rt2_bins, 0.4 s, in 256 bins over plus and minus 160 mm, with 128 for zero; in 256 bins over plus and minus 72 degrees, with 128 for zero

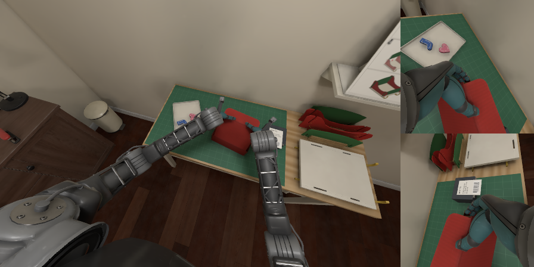R 625 -60 172, 61 55 -57, 14 -78 -60, 73, tips 16 2 124, 24 90 126, 6 90 125, -10 40 66. L 628 83 172, 57 -61 -56, -23 -77 60, 73, tips 16 -1 124, 24 -90 126, 6 -90 126, -9 -40 66. Base. Camera 215 29 771, 39 20 -90, 46 -89 0

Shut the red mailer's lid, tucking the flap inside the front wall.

0 139 124 111 130 131 126 102 127 130 128 128 128 128 128 128 128 128 128 128 139 130 111 126 131 130 69 128 127 128 128 128 128 128 128 128 128 128 128 128 128 128
